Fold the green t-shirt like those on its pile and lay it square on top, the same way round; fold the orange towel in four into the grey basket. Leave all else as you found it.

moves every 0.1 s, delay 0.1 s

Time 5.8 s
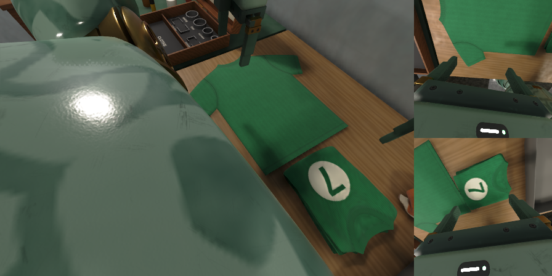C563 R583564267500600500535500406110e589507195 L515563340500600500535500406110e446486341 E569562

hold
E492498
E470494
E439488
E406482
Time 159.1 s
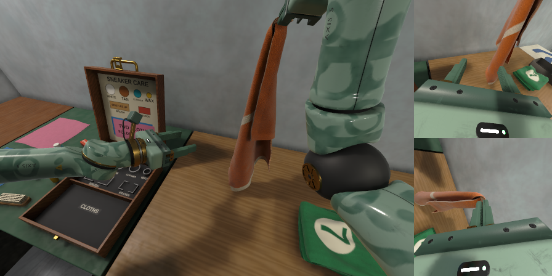C541 R538508346507556582517418555003e548547286 L486580339580522556558499418070e375554282 E517540

L499497495
L500499498501501499500
hold
hold
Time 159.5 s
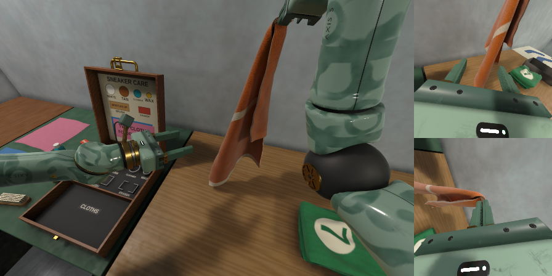C541 R538508346507556582517418555003e548547286 L486579338583518553554500416070e375554281 E517540

hold
hold
hold
hold
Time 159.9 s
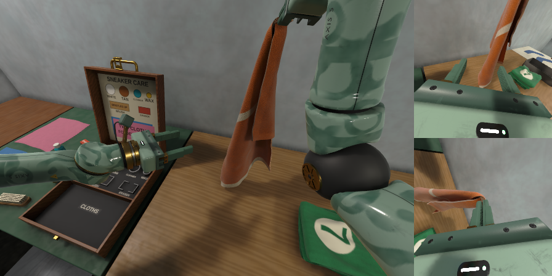C541 R538508346507556582517418555003e548547286 L486579338583517553554500416070e375554281 E517540

hold
hold
hold
hold
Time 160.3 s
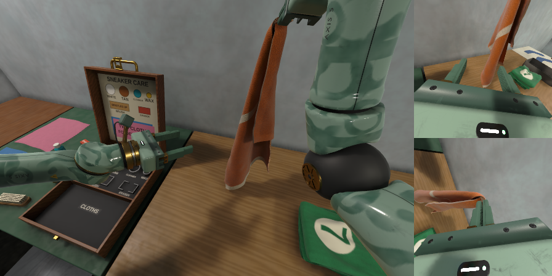C541 R538508346507556582517418555003e548547286 L486579338583517553554500416070e375554281 E517540

hold
hold
hold
hold
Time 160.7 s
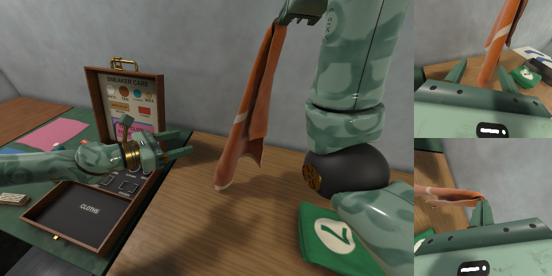C541 R538508346507556582517418555003e548547286 L486579338583517553554500416070e375554281 E517540

hold
hold
hold
hold
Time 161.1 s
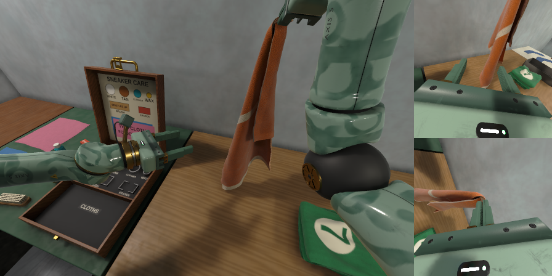C541 R538508346507556582517418555003e548547286 L486579338583517553554500416070e375554281 E517540

hold
hold
hold
hold
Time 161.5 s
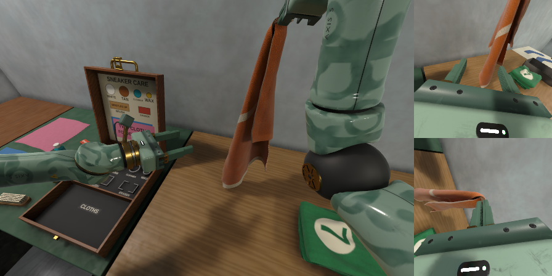C541 R538508346507556582517418555003e548547286 L486579338583517553554500416070e375554281 E517540

hold
hold
hold
hold
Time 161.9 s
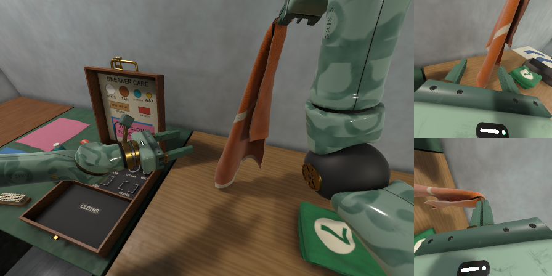C541 R538508346507556582517418555003e548547286 L486579338583517553554500416070e375554281 E517540

hold
hold
hold
hold
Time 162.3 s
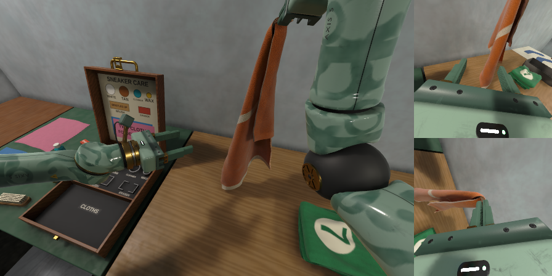C541 R538508346507556582517418555003e548547286 L486579338583517553554500416070e375554281 E517540

hold
hold
hold
hold
